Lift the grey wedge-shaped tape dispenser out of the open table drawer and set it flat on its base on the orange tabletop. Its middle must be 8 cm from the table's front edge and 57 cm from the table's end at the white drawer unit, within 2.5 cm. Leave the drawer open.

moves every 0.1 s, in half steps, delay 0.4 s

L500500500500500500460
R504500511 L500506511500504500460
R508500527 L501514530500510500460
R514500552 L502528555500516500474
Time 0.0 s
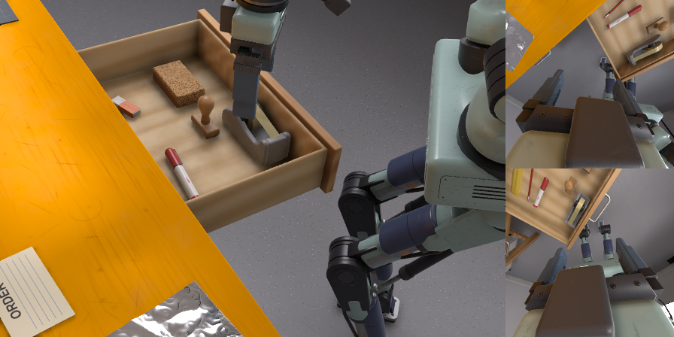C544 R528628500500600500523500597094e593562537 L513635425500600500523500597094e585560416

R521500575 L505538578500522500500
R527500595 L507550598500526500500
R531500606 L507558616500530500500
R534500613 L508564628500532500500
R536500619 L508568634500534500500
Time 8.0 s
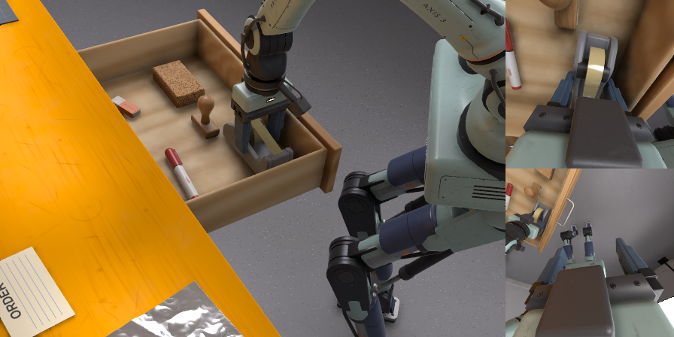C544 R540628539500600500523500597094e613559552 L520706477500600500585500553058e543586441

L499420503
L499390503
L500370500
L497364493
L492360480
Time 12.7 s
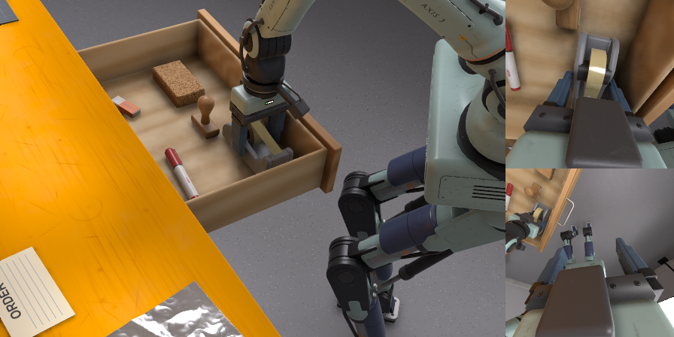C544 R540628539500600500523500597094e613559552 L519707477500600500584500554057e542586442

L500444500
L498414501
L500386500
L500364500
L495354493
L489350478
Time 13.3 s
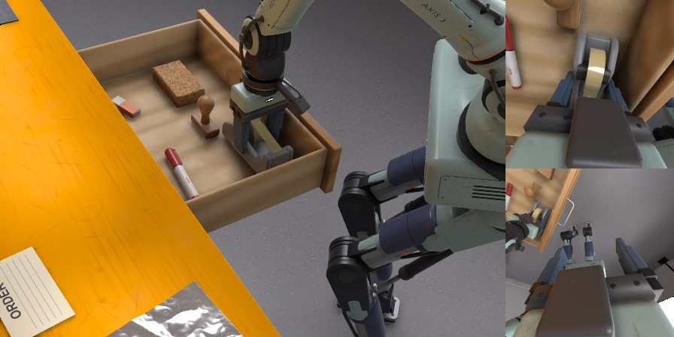C544 R540628539500600500523500597094e613559552 L519705477501600500584499554058e543585441

L475366454
L462388425
L447422398
L438452380
L432474370
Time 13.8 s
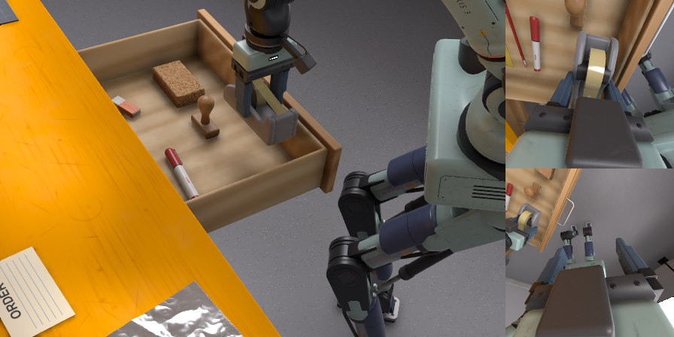C544 R540628539500600500523500597094e613559552 L519682476501600500584499554058e554574433

L429488364
L430494362
L430496362
L430496362
L429496363
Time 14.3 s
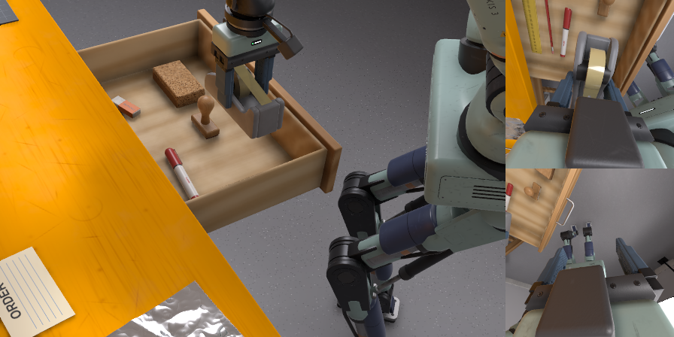C544 R540628539500600500523500597094e613559552 L510667459501600500584499554058e562569424

L429496363
L429496363
L431500364
L433504367
L439510378
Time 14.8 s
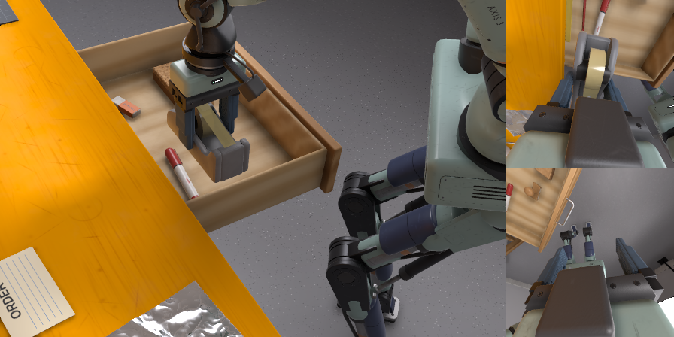C544 R540628539500600500523500597094e613559552 L496667434501600500584499554058e560572418

L446520395
L460526419
L472530446
L486526469
hold
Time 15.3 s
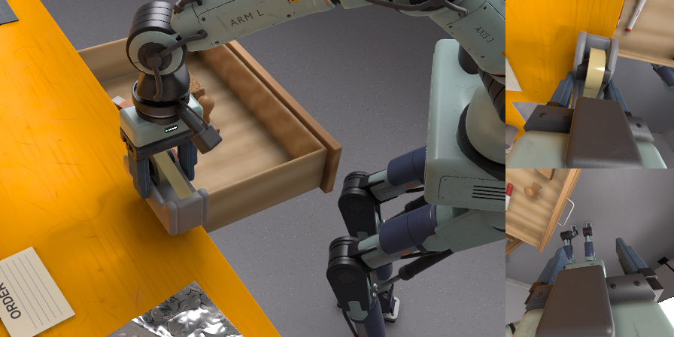C544 R540628538500600500523500597094e613559552 L483667409501600500584499554058e552581412

hold
hold
hold
hold
L501502502
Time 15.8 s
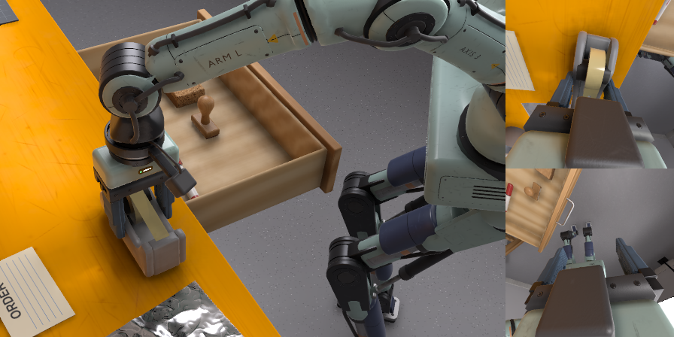C544 R540628538500600500523500597094e613559552 L478673398501600500584499554058e547589409

L501506502
L501510502
L500512500
L500512500
L500496500
hold
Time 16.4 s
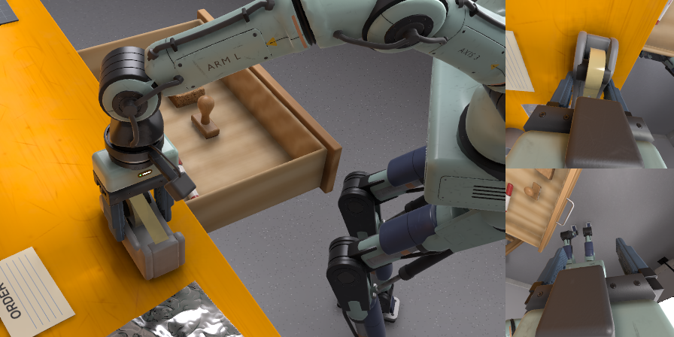C544 R540628538500600500523500597094e613559552 L478674398501600500584499554058e547590409

hold
hold
hold
hold
L500500500500500500526
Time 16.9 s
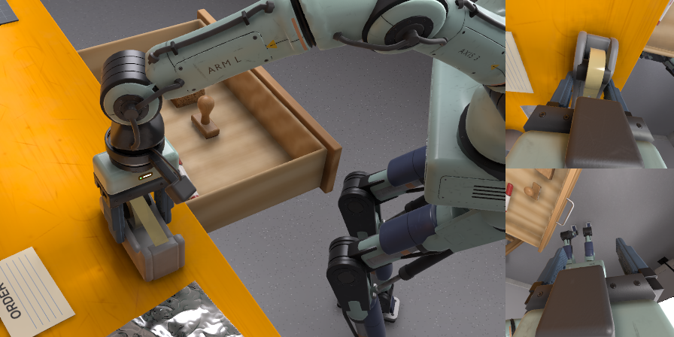C544 R540628538500600500523500597094e613559552 L478675398500600501584499554058e547590409

hold
hold
hold
hold
L500488500
L500468500
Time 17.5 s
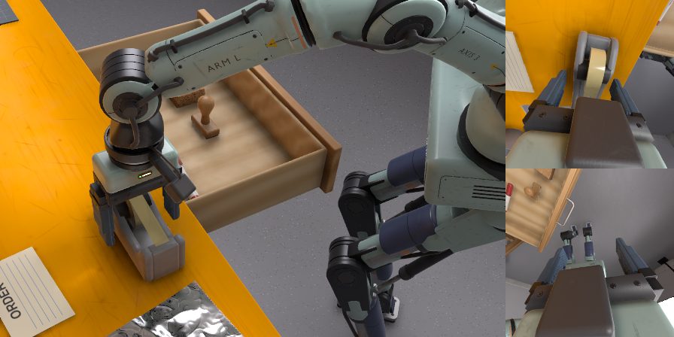C544 R540627539500600500523500597094e613559552 L477674398500600500584500554084e547590409

L500440500
L500416500
L500400500
L500392500
L500398500
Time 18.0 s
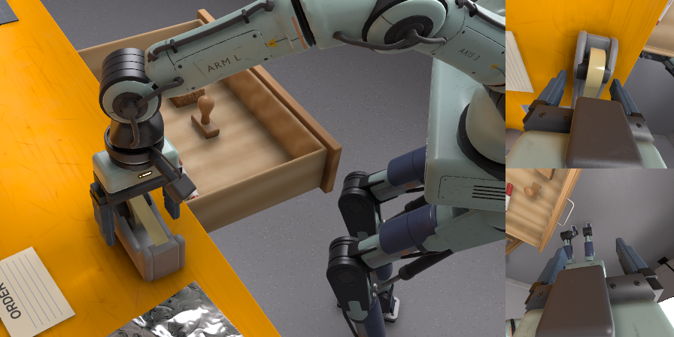C544 R540628539500600500523500597094e613559552 L478673398501600500584499554084e547590409

L500412500
L500438500
L500464500
hold
hold
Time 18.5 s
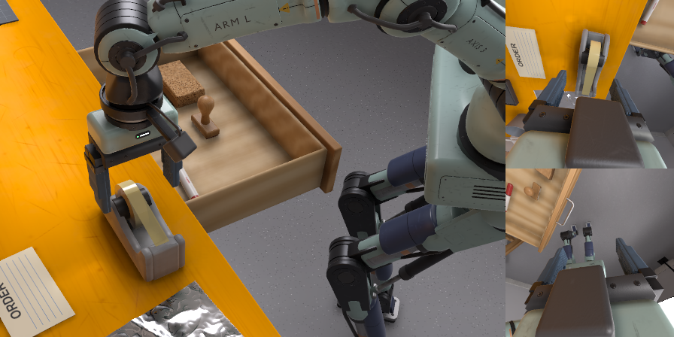C544 R540628539500600500523500597094e613559552 L477656398500600500584500554084e550585411

hold
hold
hold
hold
hold
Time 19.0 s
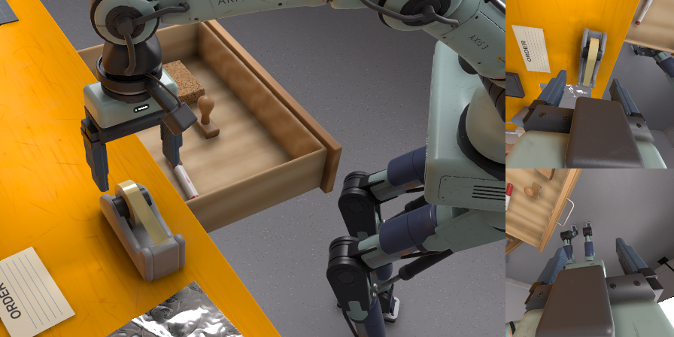C544 R540628539500600500523500597094e613559552 L477648398501600500584499554084e551584411

hold
hold
hold
hold
hold
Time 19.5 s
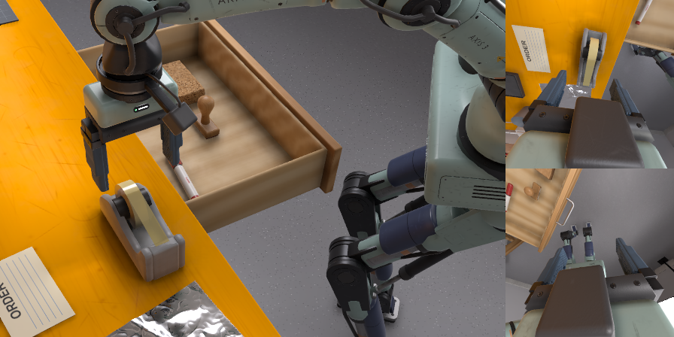C544 R540628539500600500523500597094e613559552 L477648398501600500584499554084e551584411

hold
